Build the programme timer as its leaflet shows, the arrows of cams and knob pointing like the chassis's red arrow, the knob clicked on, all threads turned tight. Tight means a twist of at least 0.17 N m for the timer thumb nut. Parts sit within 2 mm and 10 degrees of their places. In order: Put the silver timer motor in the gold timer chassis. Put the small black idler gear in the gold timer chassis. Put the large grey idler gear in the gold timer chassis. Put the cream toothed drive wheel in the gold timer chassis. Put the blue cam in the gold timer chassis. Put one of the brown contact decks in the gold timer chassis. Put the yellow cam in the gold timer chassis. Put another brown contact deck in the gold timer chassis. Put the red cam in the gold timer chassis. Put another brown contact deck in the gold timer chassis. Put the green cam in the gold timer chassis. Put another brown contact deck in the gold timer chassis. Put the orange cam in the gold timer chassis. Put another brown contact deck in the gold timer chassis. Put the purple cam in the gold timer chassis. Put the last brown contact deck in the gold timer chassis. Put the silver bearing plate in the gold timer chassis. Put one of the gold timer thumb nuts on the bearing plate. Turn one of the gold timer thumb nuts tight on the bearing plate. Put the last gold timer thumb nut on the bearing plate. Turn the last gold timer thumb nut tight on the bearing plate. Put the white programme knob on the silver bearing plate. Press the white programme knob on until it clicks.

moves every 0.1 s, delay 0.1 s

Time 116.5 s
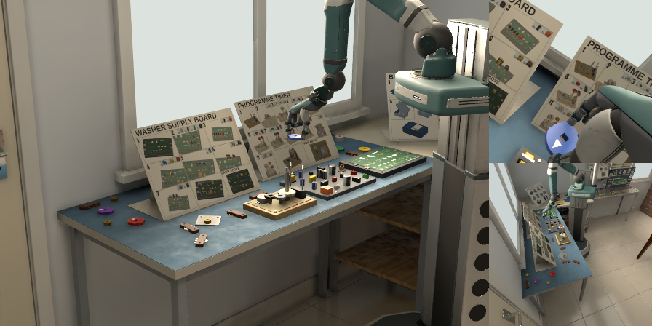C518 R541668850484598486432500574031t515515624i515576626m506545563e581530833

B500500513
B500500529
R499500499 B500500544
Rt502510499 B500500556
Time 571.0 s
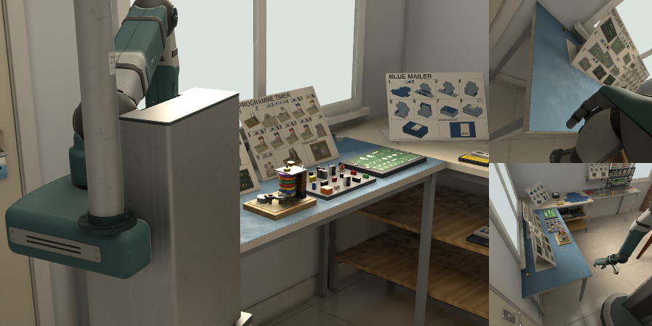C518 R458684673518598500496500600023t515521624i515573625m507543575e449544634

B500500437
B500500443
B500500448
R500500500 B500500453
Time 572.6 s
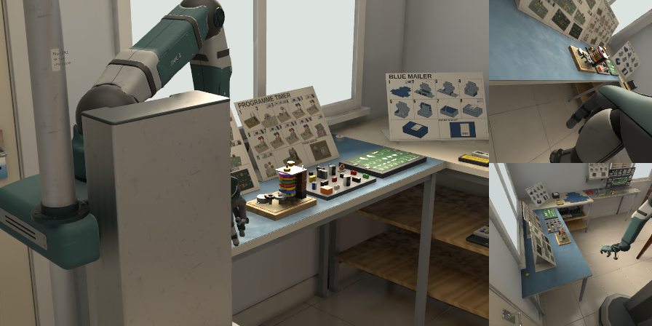C518 R491684671517598495529500596023t515521624i515573625m507543575e473544635

B557500500
B562500500
B566500501
B568500501
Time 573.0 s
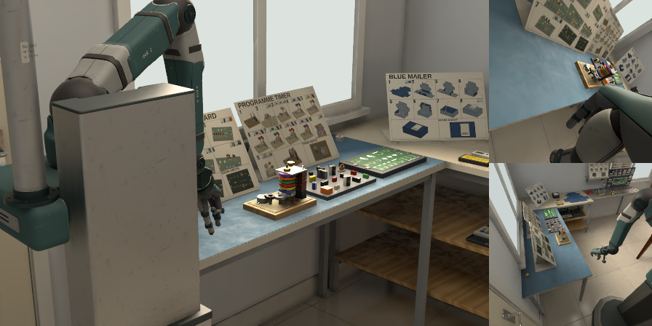C518 R474684689517598495529500596023t515521624i515573625m507543575e457544652

B569500501
B567500500
B563500500
B557500500
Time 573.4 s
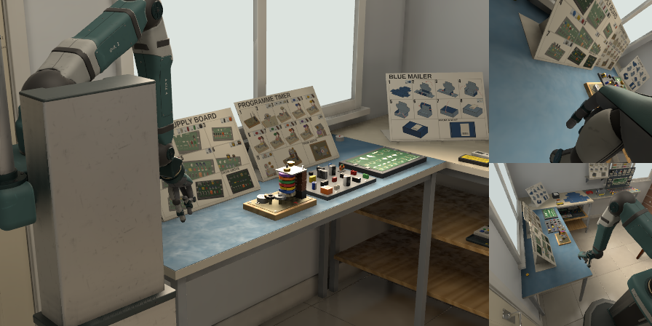C518 R454684711517598494529500596023t515521624i515573625m507543575e437544673

B549500500
B541500500
B531500500
B521500500
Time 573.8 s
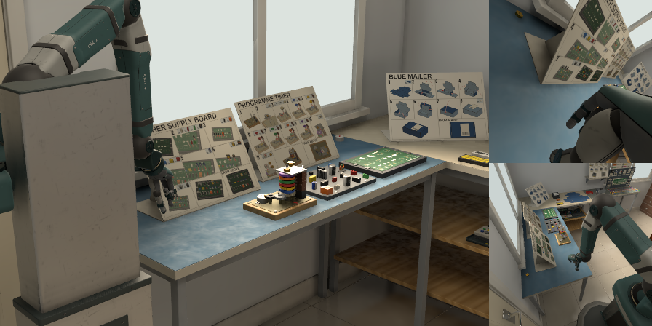C518 R440684725517598494529500596023t515521624i515573625m507543575e423544689

B510500500
hold
hold
hold
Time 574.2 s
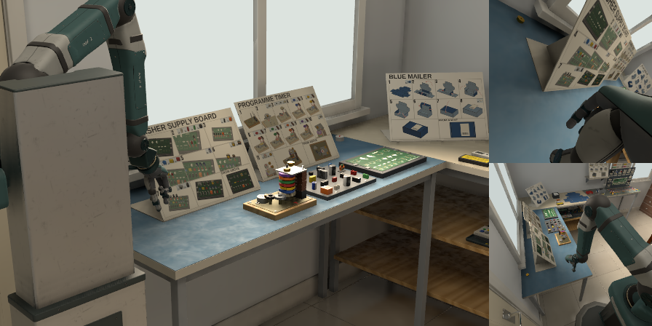C518 R438684728517598495529500596023t515521624i515573625m507543575e419544693

hold
hold
hold
R492500509500497500500
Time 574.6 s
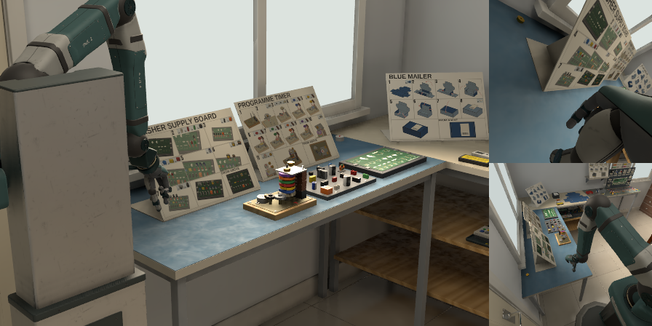C518 R438684728517598495529500596023t515521624i515573625m507543575e419544693

R481500519500494500500
R465502525500490500500
R452503526500487500500
R443503524500485500500
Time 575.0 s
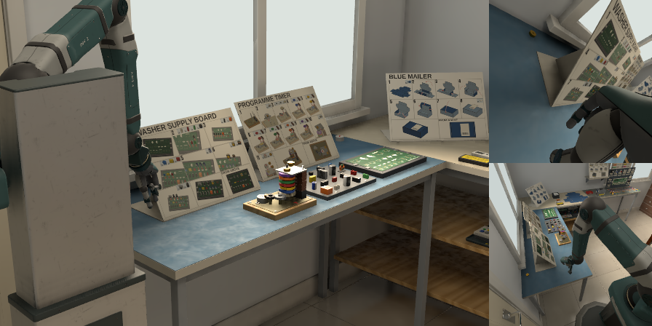C518 R428685736518598496518500598023t515521624i515573625m507543575e413545696

R438503522500484500500
R436504520501484500500
R438504523501485500500
R453505537500489501500
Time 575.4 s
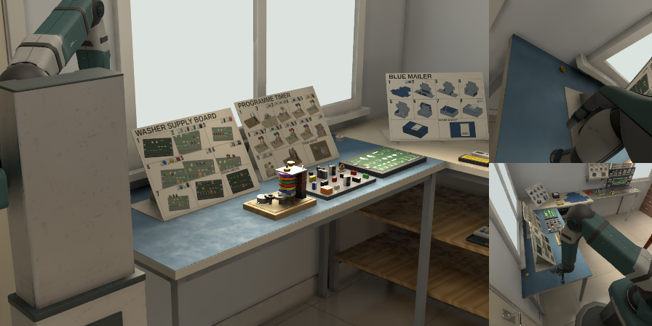C518 R403686745519598501495500600023t515521624i515573625m507543575e397546703

R469505552500492501500
R483505561
R490505564501497500500
R494505565501498500500
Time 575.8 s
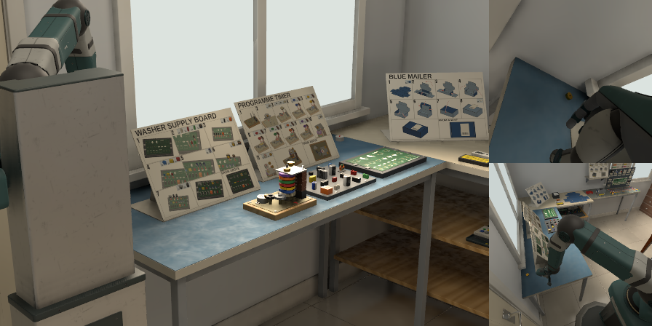C518 R392688768518598502485500599023t515521624i515573625m507543575e388552707

R495505565500498500500
R495505563
R496505557501499500500
R498503543
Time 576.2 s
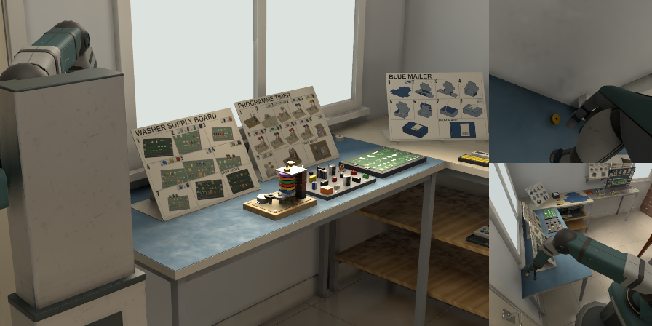C518 R389691797518598502482501598023t515521624i515573625m507543575e385571711

R499502529
R500501515501500500500
R500500505
hold
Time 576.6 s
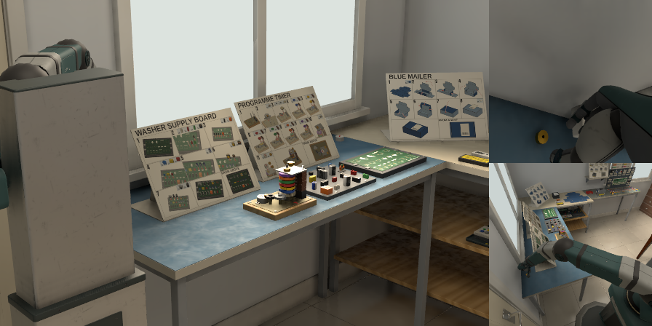C518 R389692805518598503482501598023t515521624i515573625m507543575e385578712

R500500500
hold
R500502501t500502500
R500512504t501506499i501496500m500500499
R499523508t500501500i500501500
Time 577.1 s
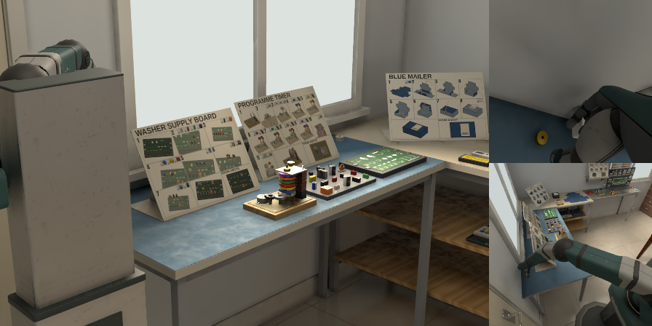C518 R389692805518598503482500598022t515521624i515573625m507543575e385579712

R499530509501499500500t501506499i501495499
R499531508t500498500i500501500m500500501
R499528504
R499523501
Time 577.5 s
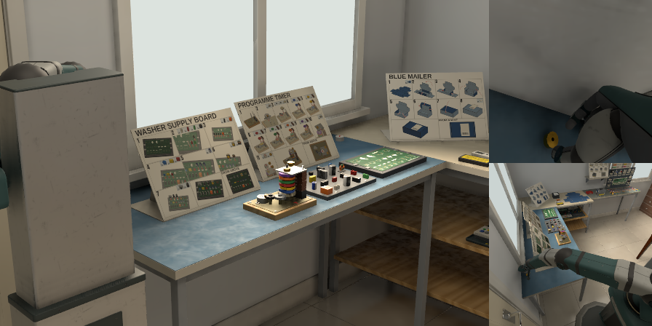C518 R388703809518598504481500598016t516525624i516570625m507543574e384595711

R500513500
hold
Rt500501500
R500500500500500500500t500506499i500495499m500500498
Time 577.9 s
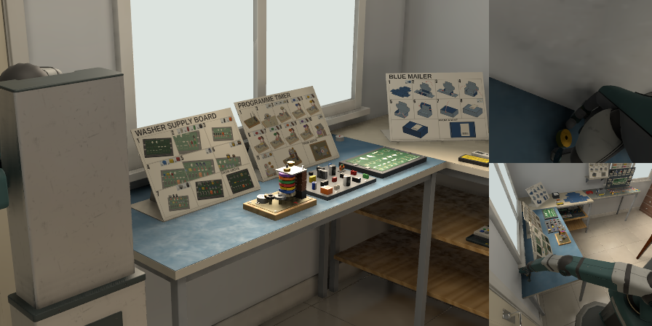C518 R388709809518598504481500598020t515522624i515572625m507543575e384604709

Rt501511498i501490498m500500497
Rt501513498i501488498m500500497
Rt499501501i499500501m500500501
Rt499495501i499504501
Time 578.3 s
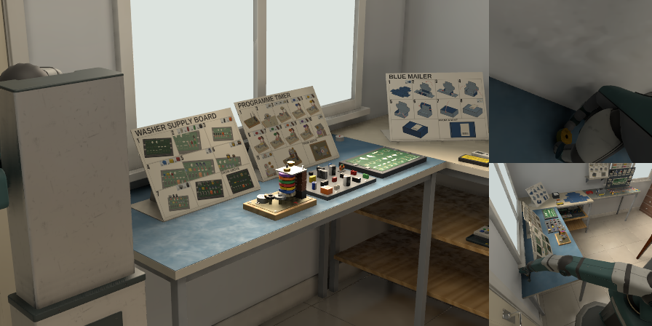C518 R388709809518598504481500598008t516531623i516565624m507543572e384604709

Rt499499500i500499500m500500501
Rt500507498i501492498m500500497
hold
Rt500497501i499504501m499500502
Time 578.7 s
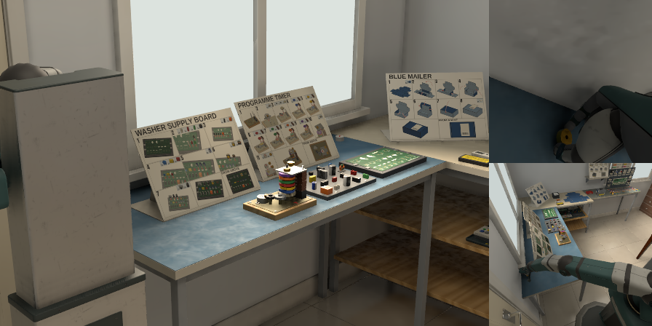C518 R388709809518598504481500598009t515530623i516564624m507543572e384604709

Rt500500501i500501501m499500503
Rt501504499i501496499m500501499
Rt501508498i501492498m500500497
Rt501508498m500500497
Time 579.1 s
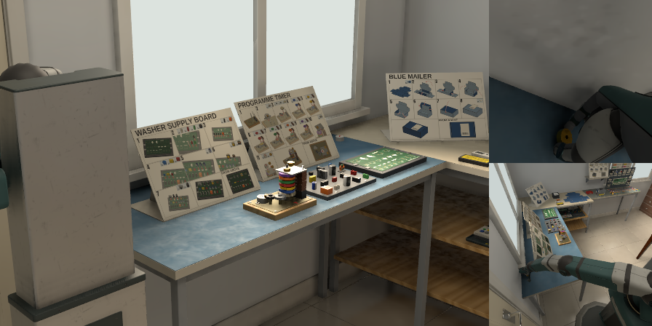C518 R388709809518598504481500598009t515530624i516565625m506543572e384604709

Rm500500497
Rt500506499m500500497
R500493499i501494499m500500497
R500484497500499499500m500500497
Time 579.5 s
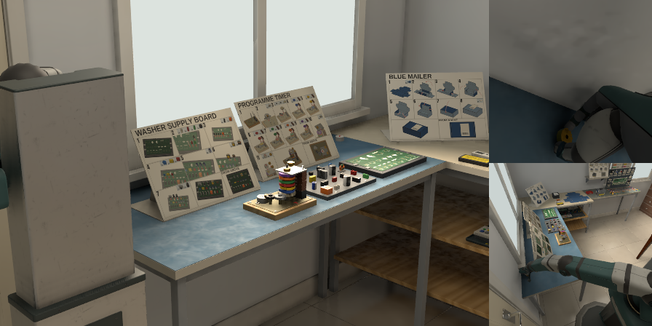C518 R388709809518598504481500598008t515531624i516564624m506543568e384604709

R501478488501495496500
R502477474502490492500t500507498i500493498m500500497
R503477458503488490500
R504479444503489490500
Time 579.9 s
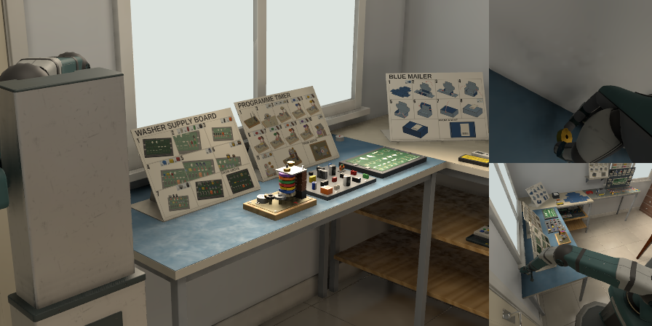C518 R389700802526596509472499596008t515531624i515564625m506543565e384586712

R505482435501493493500m500501498
R505484433500499497500
R506486433499502500500
R506487434499503501500
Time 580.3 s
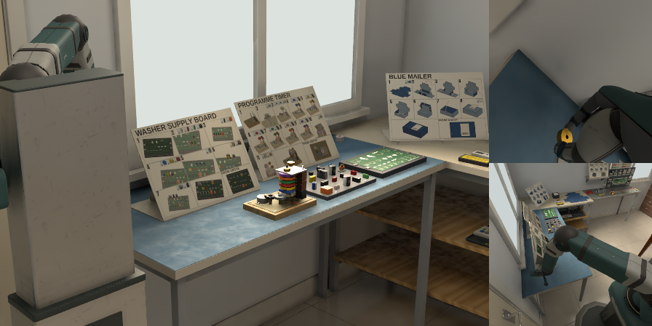C518 R391692775532594514464498593008t515531624i515564625m506544563e385562710

R511485436498505501500
R518483438498507502500
R533480450498513503500
R549478466498518505500
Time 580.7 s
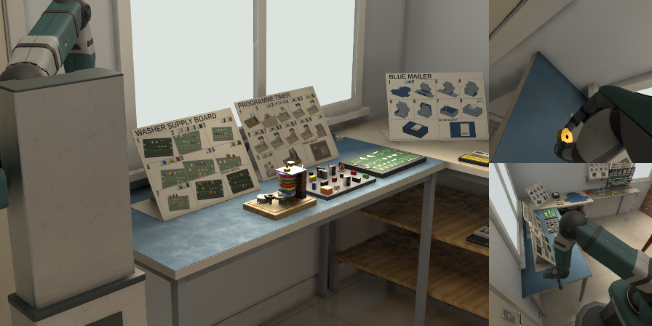C518 R396685748531595510472499596008t515531624i515564625m506544563e389549705

R560476477498522506500
R564476481499523506500
R563477480500523506500
R559479476500522505500
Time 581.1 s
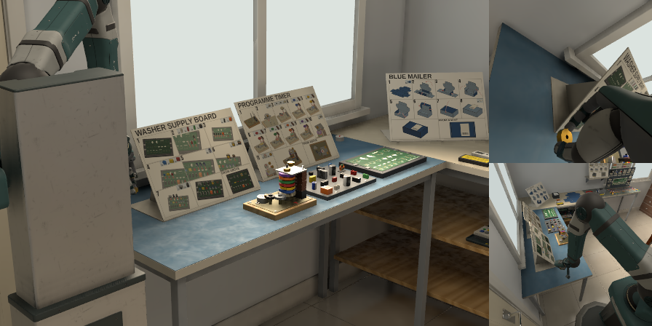C518 R419675738524597500503499600008t515531624i515564625m506544563e403538697

R545486474500518504500
R527494474500512503500
R513499482500507501500
R506500492
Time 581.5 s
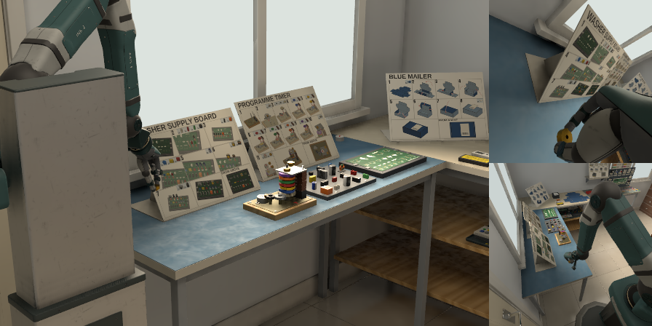C518 R434670727518598496525500597008t515531624i515564625m506544563e413531688

hold
hold
hold
B496500500
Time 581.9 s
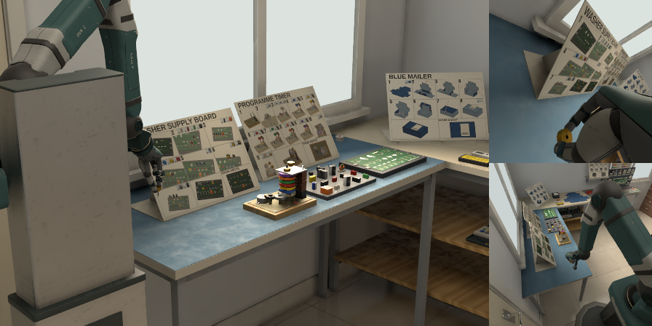C518 R435671726518598496526499596008t515531624i515564625m506544563e414531687

B488500501
B477500502
B466500502
B456500503
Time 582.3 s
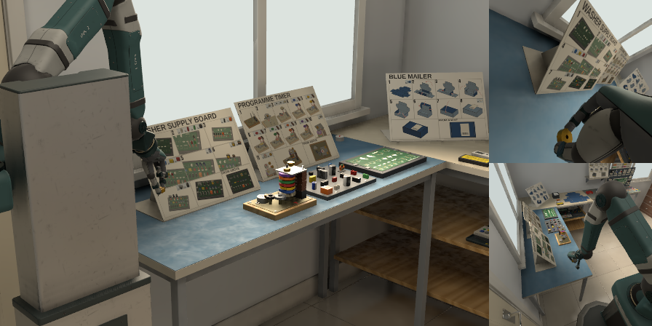C518 R439671722519598495526500597008t515531624i515564625m506544563e417531684

B448500504
B441500504
B436500504
B433500505
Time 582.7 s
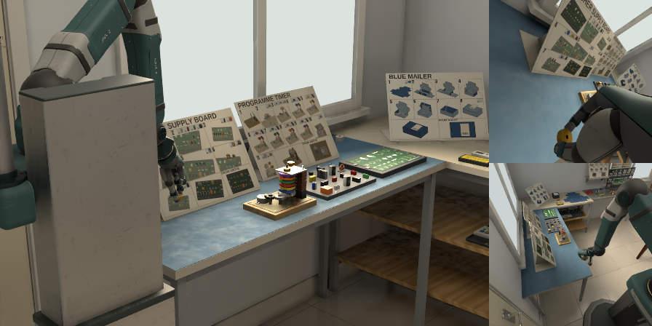C518 R454671705518598496525499597008t515531624i515564625m506544563e431531669

B431499505
B433499505
B436500503
B441500502
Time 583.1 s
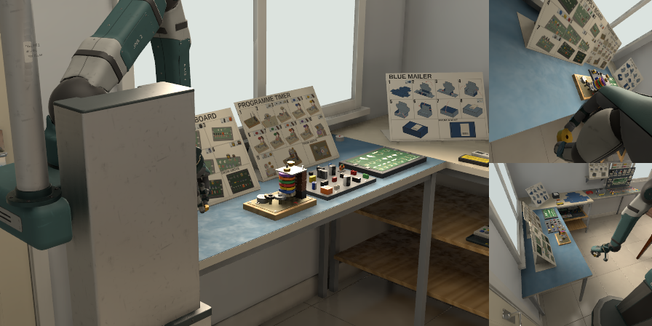C518 R472670685518598496524499597008t515531624i515564625m506544563e450531648

B447500504
B455500504
B464500502
B474500502
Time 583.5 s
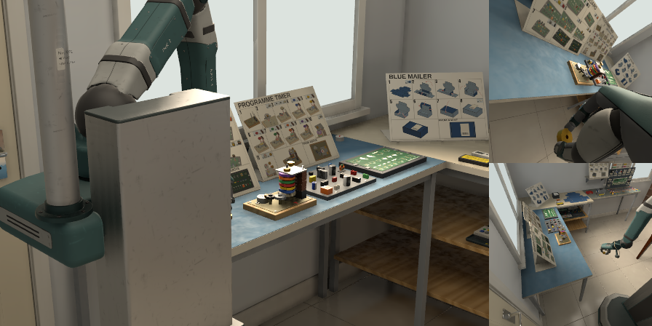C518 R486670670518598496523499597008t515531624i515564625m506544563e465531632

B486500501
B496500502
B500500505
B501500512
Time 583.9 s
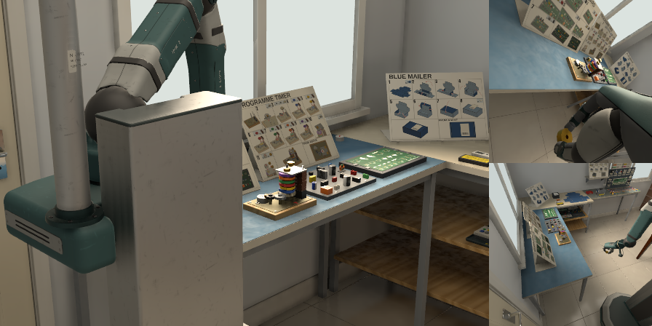C518 R489671667518598496522499597008t515531624i515564625m506544563e470531627

Rt499507498i502492498m500501500 B500500520
B500500527
B500500533
R499500500 B500500539
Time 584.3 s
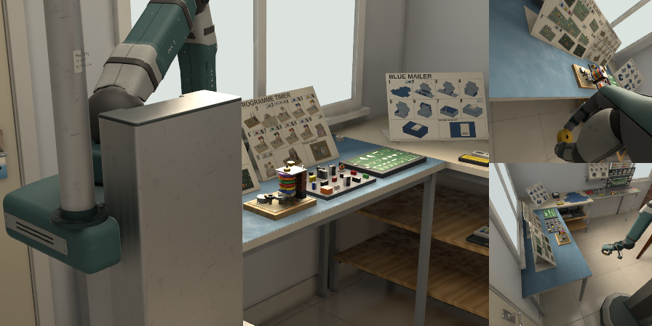C518 R482671669519598498516499599008t514532624i516564625m506545562e466531628

B500500546
B500500552
B500500557
B500500562
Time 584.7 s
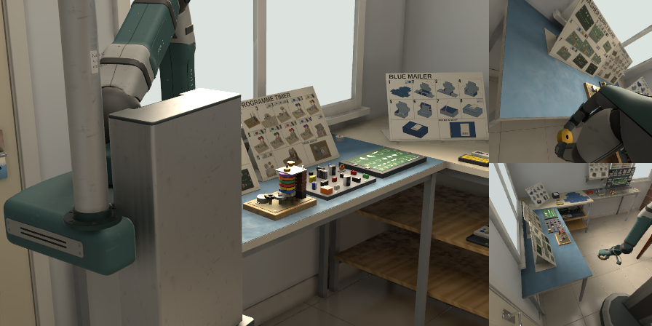C518 R465671673519598500502499600008t514532623i516564625m506545562e456531630

B500500567
R499499500t502507498 B500500571
R499499500500500500500 B500500575
R499500500 B500500578
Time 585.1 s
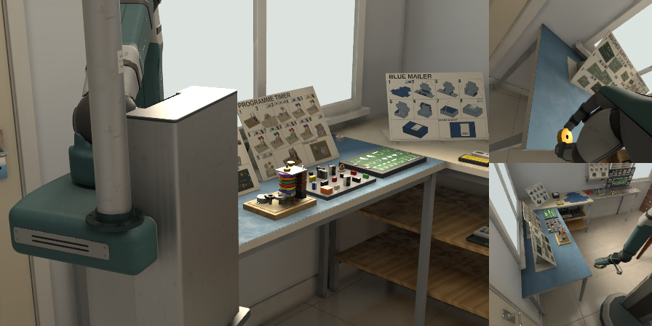C518 R441670673518598504482499598008t514532623i516564625m506545562e442531630

B500500581
B500500583
B500500586
B500500587
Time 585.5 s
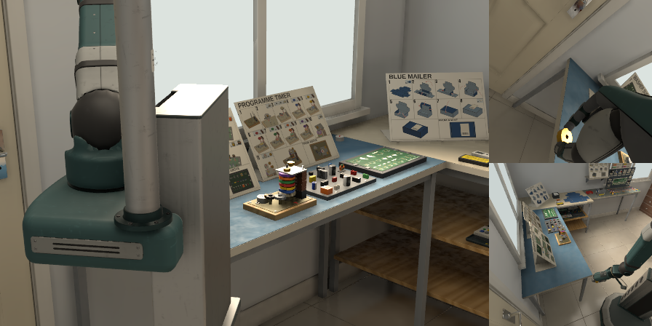C518 R413671668517598508459499591008t515532623i516564625m506545562e424531626

B500500587
B500500586
B500500586
B500500585
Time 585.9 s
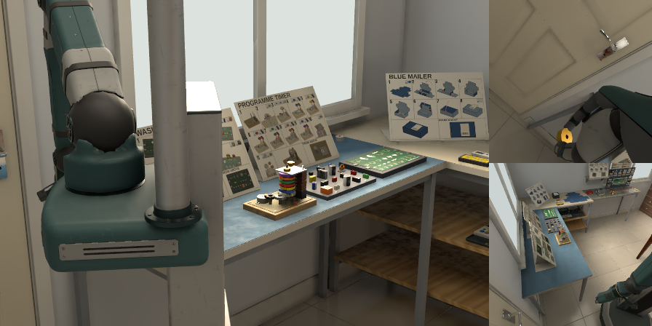C518 R385671655514598512437499578008t515532623i516564625m506545562e407531617

B500500583
B500500581
B500500578
B500500575
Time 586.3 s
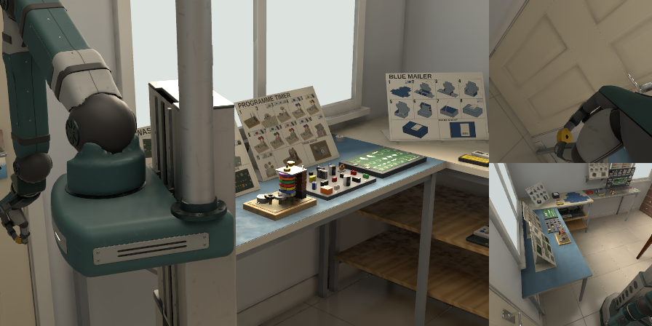C518 R362671636511598515420499560008t515532623i516564625m506545562e393531605

B500500571
B500500566
B500500561
B500500556
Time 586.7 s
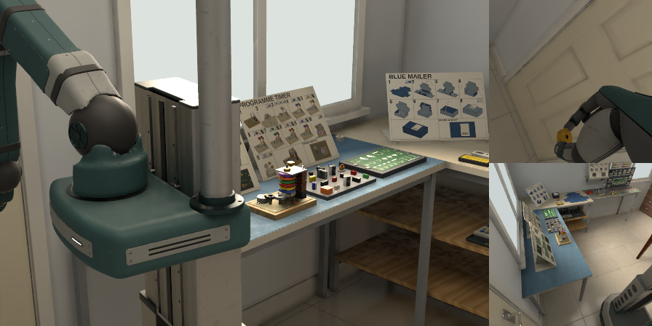C518 R347671617507598517409499542008t515532623i516564625m506545562e383531591

R500500500 B500500550
B500500544
B500500539
B500500532
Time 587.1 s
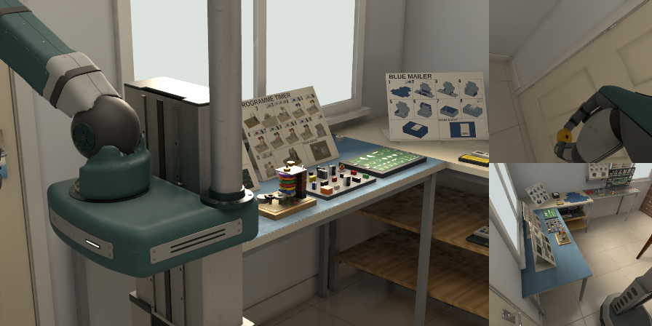C518 R340671602505598518404499529008t515532623i516564625m506545562e378531581

B500500525
R500500501t502507498i500493498 B500500518
B500500512
hold
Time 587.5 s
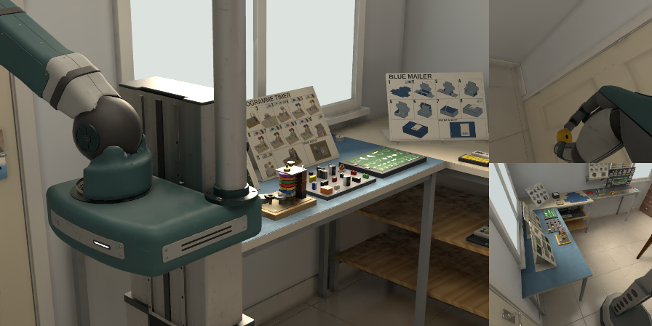C518 R336671594504598519402499522008t515531624i516564625m506545562e376531575

B497500501
B493500499
R501499501 B487500499
B482500499
